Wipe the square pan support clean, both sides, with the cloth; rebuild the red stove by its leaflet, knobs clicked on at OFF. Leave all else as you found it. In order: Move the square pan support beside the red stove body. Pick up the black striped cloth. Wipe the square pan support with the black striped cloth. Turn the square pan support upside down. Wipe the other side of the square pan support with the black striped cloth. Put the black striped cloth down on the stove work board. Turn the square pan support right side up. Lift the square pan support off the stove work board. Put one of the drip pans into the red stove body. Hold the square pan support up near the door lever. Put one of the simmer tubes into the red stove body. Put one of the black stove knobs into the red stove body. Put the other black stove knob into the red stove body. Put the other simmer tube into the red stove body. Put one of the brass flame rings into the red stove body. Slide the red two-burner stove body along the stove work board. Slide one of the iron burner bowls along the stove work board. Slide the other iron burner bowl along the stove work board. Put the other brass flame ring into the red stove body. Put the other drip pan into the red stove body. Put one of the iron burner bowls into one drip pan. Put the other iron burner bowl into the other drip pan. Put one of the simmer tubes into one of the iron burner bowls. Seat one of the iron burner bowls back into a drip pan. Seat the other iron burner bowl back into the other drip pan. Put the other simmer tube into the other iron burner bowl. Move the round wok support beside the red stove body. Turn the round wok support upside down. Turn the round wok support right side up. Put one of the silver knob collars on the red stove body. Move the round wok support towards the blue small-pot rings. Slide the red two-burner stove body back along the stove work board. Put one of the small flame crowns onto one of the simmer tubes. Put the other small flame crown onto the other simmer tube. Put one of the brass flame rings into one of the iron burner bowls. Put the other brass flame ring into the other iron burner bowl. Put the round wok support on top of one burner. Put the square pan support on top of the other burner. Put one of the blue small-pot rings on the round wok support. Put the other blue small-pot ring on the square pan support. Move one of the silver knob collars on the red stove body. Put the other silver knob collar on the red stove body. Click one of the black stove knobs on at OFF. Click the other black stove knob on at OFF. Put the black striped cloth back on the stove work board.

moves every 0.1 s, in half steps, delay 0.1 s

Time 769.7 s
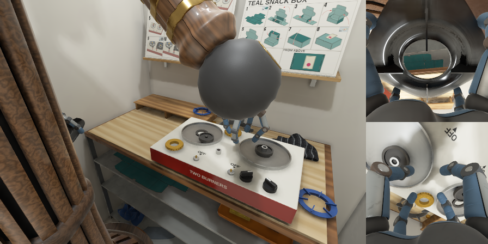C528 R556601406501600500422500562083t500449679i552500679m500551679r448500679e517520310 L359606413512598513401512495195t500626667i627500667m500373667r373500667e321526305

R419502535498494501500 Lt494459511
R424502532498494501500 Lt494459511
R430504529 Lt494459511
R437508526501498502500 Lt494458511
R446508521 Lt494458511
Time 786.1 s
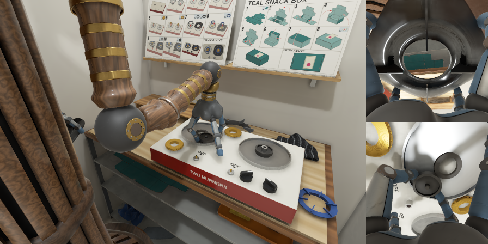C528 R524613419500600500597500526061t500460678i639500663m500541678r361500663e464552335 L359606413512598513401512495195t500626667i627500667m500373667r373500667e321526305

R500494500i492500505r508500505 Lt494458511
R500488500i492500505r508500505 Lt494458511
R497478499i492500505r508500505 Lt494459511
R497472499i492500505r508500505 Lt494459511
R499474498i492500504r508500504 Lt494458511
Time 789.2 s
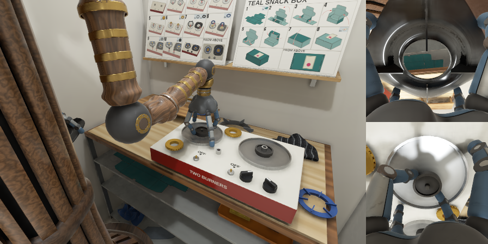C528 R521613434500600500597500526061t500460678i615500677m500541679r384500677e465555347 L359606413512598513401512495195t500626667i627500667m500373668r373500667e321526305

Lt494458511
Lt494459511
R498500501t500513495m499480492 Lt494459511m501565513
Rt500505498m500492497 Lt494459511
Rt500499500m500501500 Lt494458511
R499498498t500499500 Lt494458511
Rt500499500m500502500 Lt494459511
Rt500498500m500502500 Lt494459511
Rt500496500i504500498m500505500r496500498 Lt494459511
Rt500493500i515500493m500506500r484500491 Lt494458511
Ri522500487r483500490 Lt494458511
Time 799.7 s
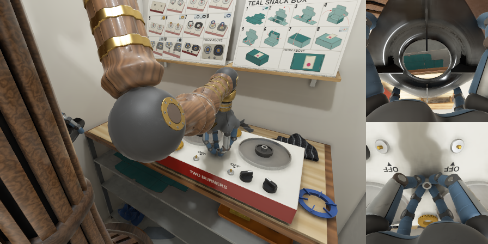C528 R534614397500600500481500598018t500481680i519500680m500519680r481500680e486534306 L359606413512598513401512495195t500626667i627500667m500373668r373500667e321526305

Rt500508495i488500493 Lt494459511
Rm501489494r512501494 Lt494459511
R498496501i489499495 Lt494459511
R498490501 Lt494458511
R498480501 Lt494458511
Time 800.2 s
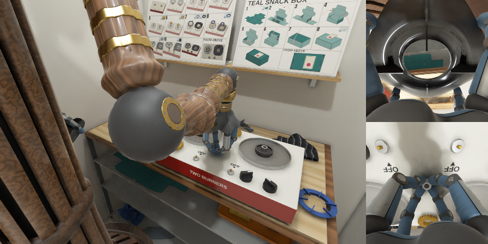C528 R534614397500600500481500598016t500482678i518501678m499518678r482499679e486534306 L359606413512598513401512495195t500626667i627500667m500373668r373500667e321526305

R498472501i489498494m502489494 Lt494459511
R498468501 Lt494459511
R498474501 Lt494458511
R496482502 Lt494458511
R496486506i489498494m503489494r512503493 Lt494459511
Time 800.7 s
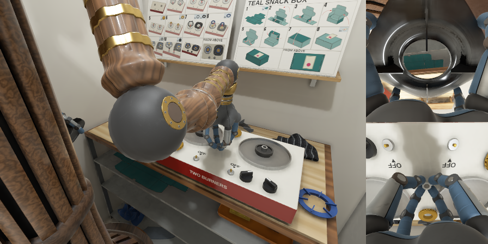C528 R534607397500600500481500598016t500482678i518500679m499518678r482499679e486534305 L359606413512598513401512495195t500626667i627500667m500373667r373500667e321526305

R492486520 Lt494459511
R484486539 Lt494458511
R478486558 Lt494458511
R471490580 Lt494459511
R463494595 Lt494459511
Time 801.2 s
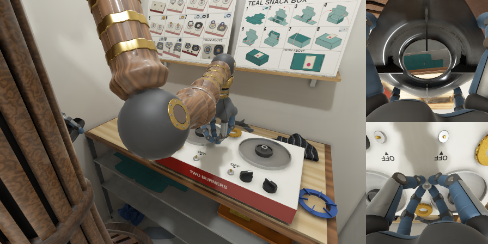C528 R531603405500600500481500598016t500482678i518500679m500518678r482500678e488537311 L359606413512598513401512495195t500626667i627500667m500373667r373500667e321526305

R461496599 Lt494458511
R464498592e503534581 Lt494458511
R468502579e500526570 Lt494459511
R475504557m501489495r511501495 Lt494459511
R486504534 Lt494458511
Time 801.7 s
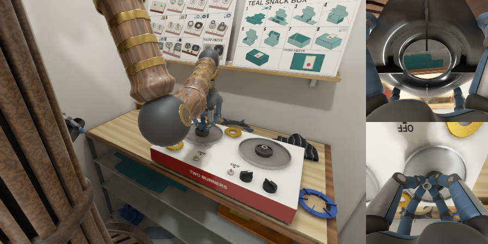C528 R522603429500600499481500598016t500482678i518500679m500518678r482501678e489546332 L359606413512598513401512495195t500626667i627500667m500373667r373500667e321526305

R492504515 Lt494458511
R496502505 Lt494459511
Lt494459511
Lt494458511
Lt494458511
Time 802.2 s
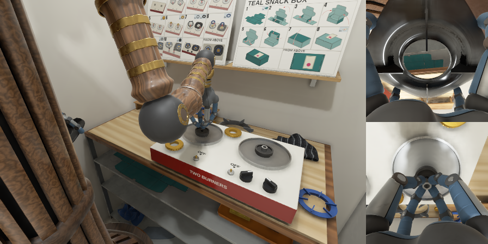C528 R520604434500600500481500598016t500482678i518500679m500518679r482500679e488548337 L359606413512598513401512495195t500626667i627500667m500373667r373500667e321526305

Lt494459511
Lt494459511
R499502498 Lt494458511
R499506498 Lt494458511
R500512500m500488494r511500494 Lt494459511
R500518500 Lt494459511
R499520498 Lt494458511
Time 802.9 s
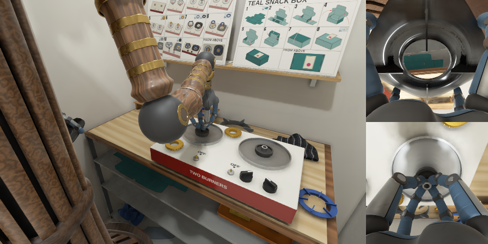C528 R521606434500600500481500598016t500482678i518500679m500518679r482500679e488548337 L359606413512598513401512495195t500626667i627500667m500373668r373500667e321526305

R499516498 Lt494458511
R499510498 Lt494459511
R499506498 Lt494459511
Lt494458511
Lt494458511
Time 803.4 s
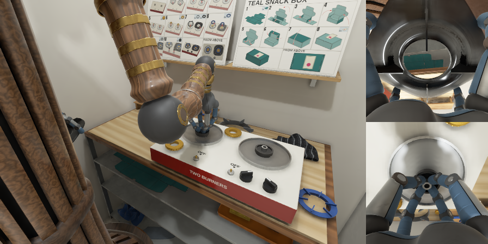C528 R521610434500600500481500598016t500482678i518499679m499518679r482500679e488548336 L359606413512598513401512495195t500626667i627500667m500373668r373500667e321526305

Lt494459511
Lt494459511
Rt500506497i490499495m502490494r510501495 Lt494458511
Rt500502499i496500498m501496498r504501498 Lt494458511
Rt500499500i501500500m500501500r499500500 Lt494459511
Rt500499500i501500500 Lt494459511
R498500501t500498500i501500500m500502500r498500500 Lt494458511
Rt500498500i502500500m500502500r498500500 Lt494458511m500564513
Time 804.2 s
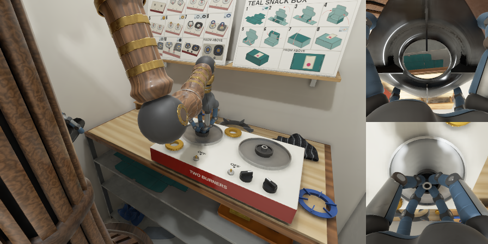C528 R521610434500600500481500598019t500481678i520500679m500519679r481500679e488548336 L359606413512598513401512495195t500626667i627500667m500373668r373500667e321526305

Rt500496500i505500500m500505500r494500500 Lt494459511
Rt500495500i507500500m500508500r492500500 Lt494459511
Rt500494501m500508500r492500501 Lt494459511
Rt500494502i506501501m500508501r492500502 Lt494459511
R499500498t500494502i506501501m500507502r492500502 Lt494459511
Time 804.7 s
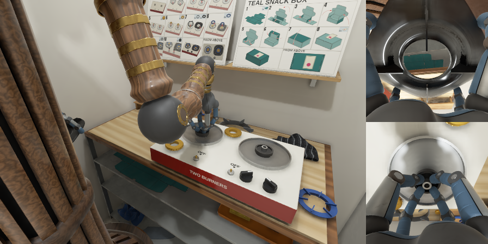C528 R521610434500600500481500598026t500477677i523499678m500523677r478500677e487548336 L359606413512598513401512495195t500626667i627500667m500373667r373500667e321526305

R499492498t500494502m500506502 Lt494459511
R499480498t500496502m500506502 Lt494459511
R500472500t500501500i498500499m500498499r502500499 Lt494458511
R498470501t500510496i487500495m500487495r513500495 Lt494459511
R500478504500496500500t500502499i500500501m500499500r501500500 Lt494459511
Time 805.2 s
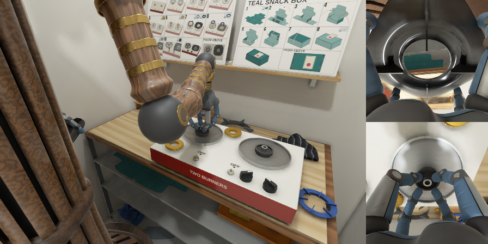C528 R521606434500600500481500598037t500472679i528500678m500529679r471500679e488548337 L359606413512598513401512495195t500626667i627500667m500373667r373500667e321526305

R505488511502492499500t500502501i499500502m500498502r501500502 Lt494459511
R514492520504486498500t500500502i500500503m500500503r499500503 Lt494459511
R524490530504480495500m500497501r503500501 Lt494459511
R531490543504474495500t500512494i482500491m500482491r518500491e526498529 Lt494459511
R537490551506470495500t500501500i499500500m500499500r502500500e533496535 Lt494459511
